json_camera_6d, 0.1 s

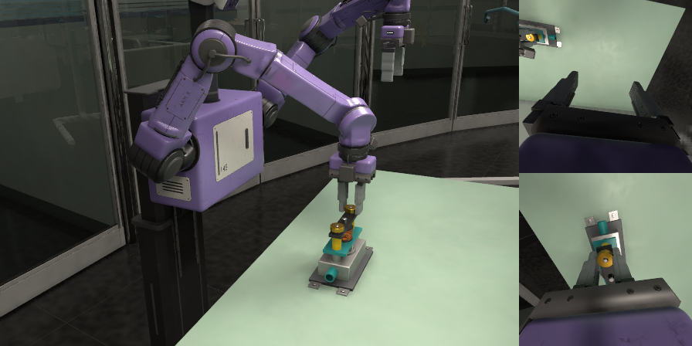R 212 78 1154, 3 94 35, 88 14 -45, 27. L 349 -261 1305, 3 94 34, 47 -32 82, 94. Base. Camera 609, -3 -94 -35
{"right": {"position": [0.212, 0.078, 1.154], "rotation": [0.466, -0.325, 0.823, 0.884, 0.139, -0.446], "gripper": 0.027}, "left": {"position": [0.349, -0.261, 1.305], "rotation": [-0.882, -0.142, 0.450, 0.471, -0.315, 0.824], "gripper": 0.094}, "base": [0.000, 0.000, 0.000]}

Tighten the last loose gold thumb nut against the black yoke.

{"right": {"position": [0.211, 0.079, 1.153], "rotation": [0.162, -0.345, 0.924, 0.987, 0.035, -0.160], "gripper": 0.042}, "left": {"position": [0.348, -0.260, 1.305], "rotation": [-0.881, -0.142, 0.451, 0.472, -0.316, 0.823], "gripper": 0.094}, "base": [0.000, 0.000, 0.000]}
